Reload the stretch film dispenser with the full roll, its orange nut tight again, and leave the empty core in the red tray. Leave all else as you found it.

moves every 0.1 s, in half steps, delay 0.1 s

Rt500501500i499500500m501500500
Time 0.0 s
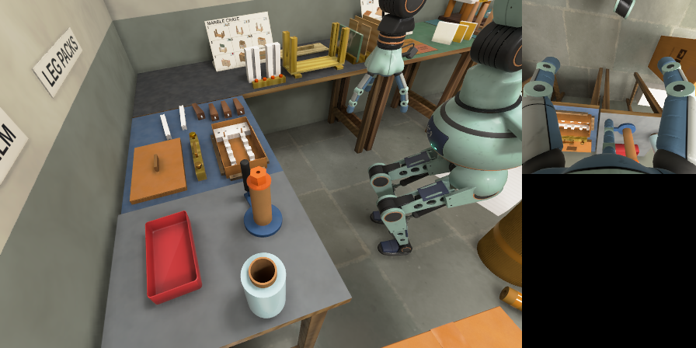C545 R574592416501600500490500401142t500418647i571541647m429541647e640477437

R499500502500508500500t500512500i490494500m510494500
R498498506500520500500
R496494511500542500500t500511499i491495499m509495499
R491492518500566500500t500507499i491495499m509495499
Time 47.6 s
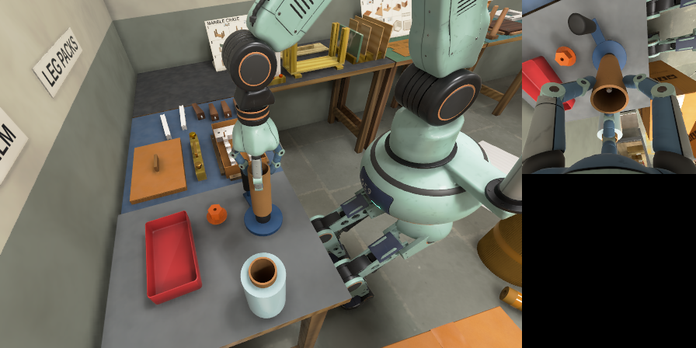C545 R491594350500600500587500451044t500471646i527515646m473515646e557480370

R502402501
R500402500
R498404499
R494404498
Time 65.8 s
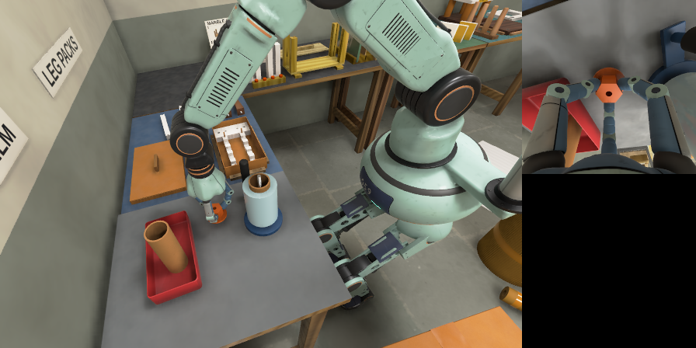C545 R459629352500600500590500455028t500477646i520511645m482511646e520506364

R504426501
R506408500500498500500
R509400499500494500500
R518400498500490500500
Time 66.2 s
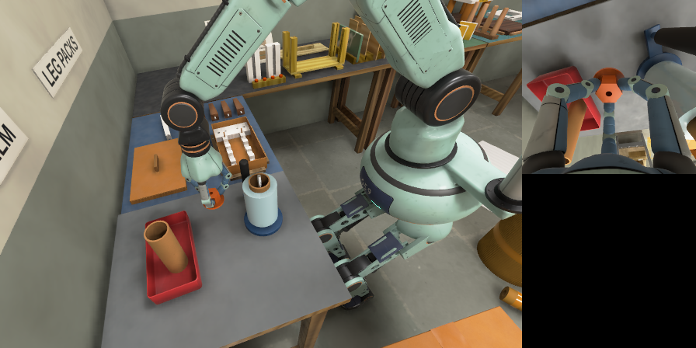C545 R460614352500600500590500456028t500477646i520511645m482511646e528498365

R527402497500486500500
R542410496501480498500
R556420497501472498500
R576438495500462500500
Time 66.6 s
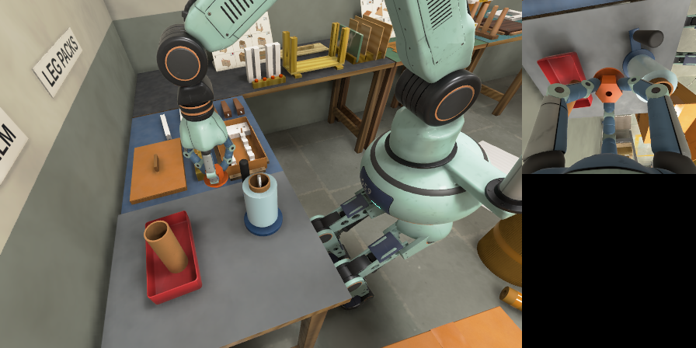C545 R467591352500600500595500469028t500477646i520511645m482511646e540488367

R589458494501454498500
R587474493501456498500
R574488495501462498500
R551502495501474498500
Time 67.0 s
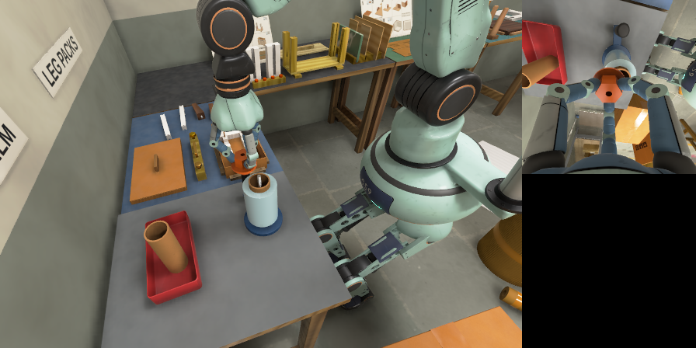C545 R485583350499600500600501500028t500477646i520511645m482511646e558479371

R527510497501486498500
R509508499500494500500
hold
hold
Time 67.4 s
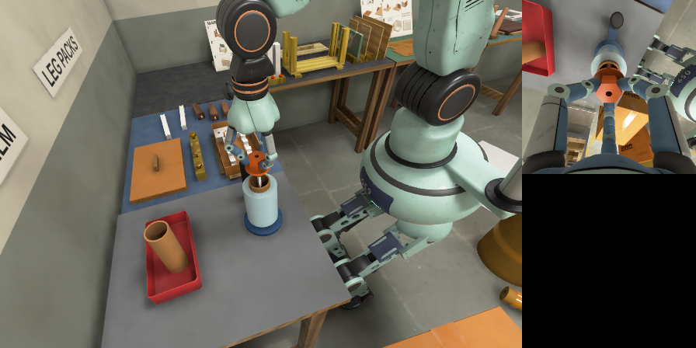C545 R491584350499600500599500510028t500477646i520511645m482511646e563478372

hold
hold
R501508498
R501516496
R499518497
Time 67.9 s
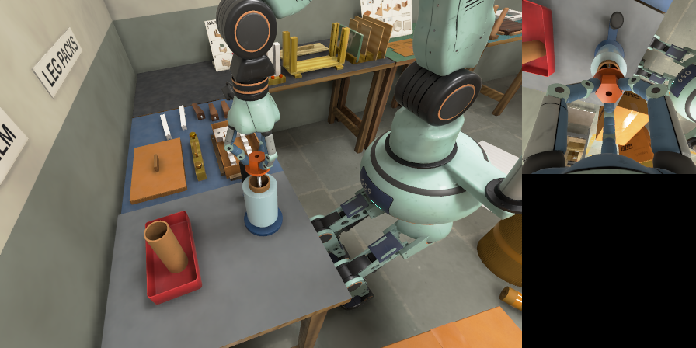C545 R491585350500600500600500510028t500477646i520511645m482511646e563478372

R500518500
R502520501
R500520500
R498518499
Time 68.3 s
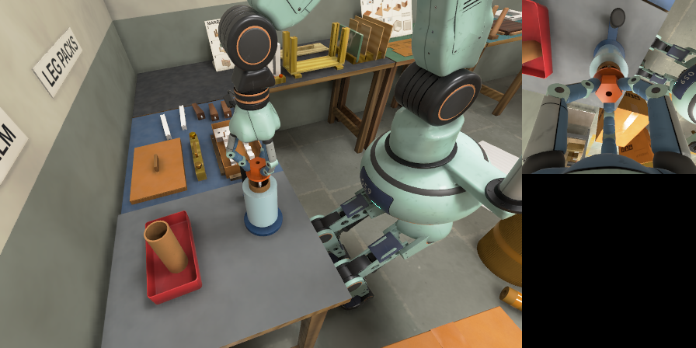C545 R491588350500600500600500510028t500477646i520511645m482511646e561478371

R500518500
R500516500
R500514500
R500510500
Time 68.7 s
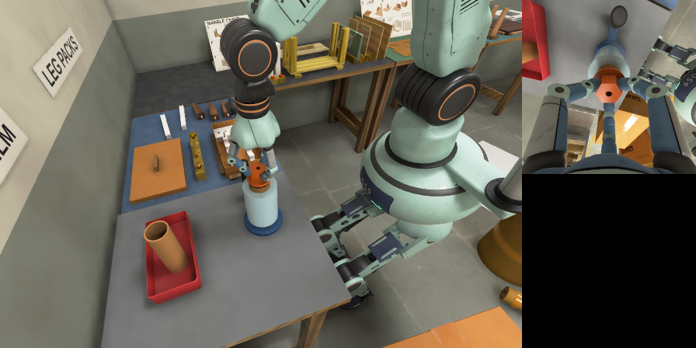C545 R491593350500600500600500510028t500477646i520511645m482511646e559479370

hold
hold
R499502497500522500500m521486487
R501502498498550499500
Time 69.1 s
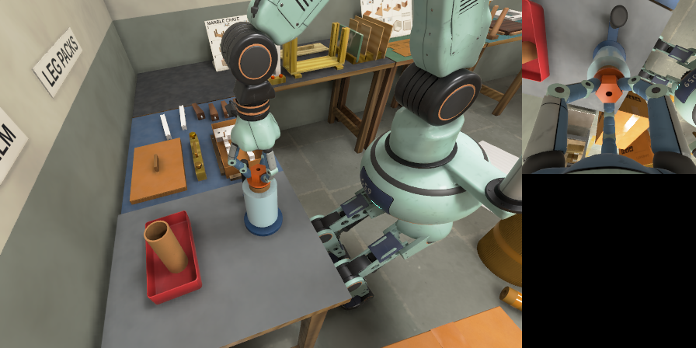C545 R491594350500600500600500510028t500477646i520511645m482511646e558479370

R501502498498578499500
R501502498500598500500
R501502498500608500500
R501502498498612499500
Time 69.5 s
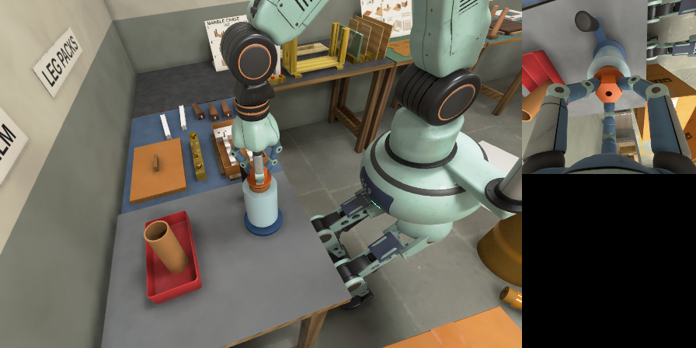C545 R491594350500600500586500448028t500477646i520510645m482511646e558479370

R501502498498610499500
R501502498500612500500
R503502499500612500500
R503502499498612499500
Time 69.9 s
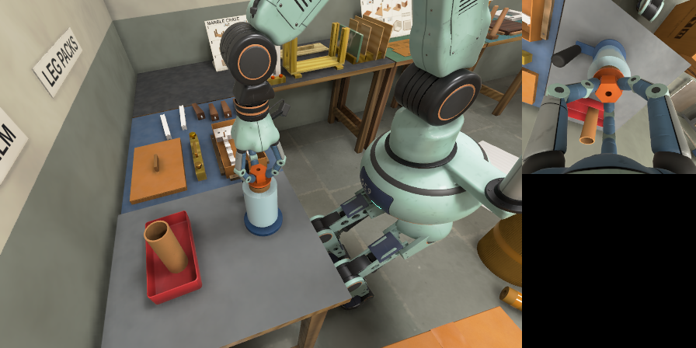C545 R491594350500600500519501402028t500477646i520510645m482510646e558479370

R503502499498612499500
R503502499498610499500
R503502497498610499500
R503502497500610500500
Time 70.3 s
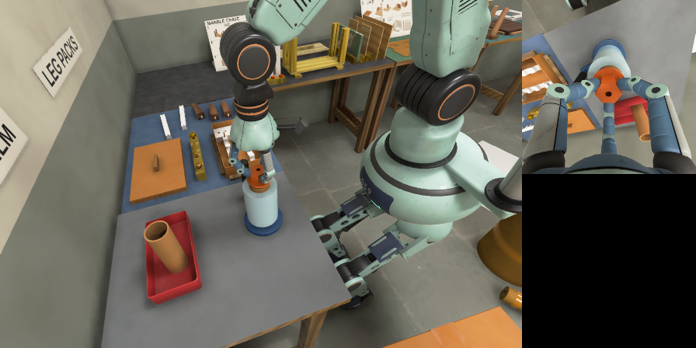C545 R491594350500600500440500420028t500477646i519511645m482510646e558479370

R503502497500610500500
R503502497498612499500
R501502496497612501500
R501502496499612502500
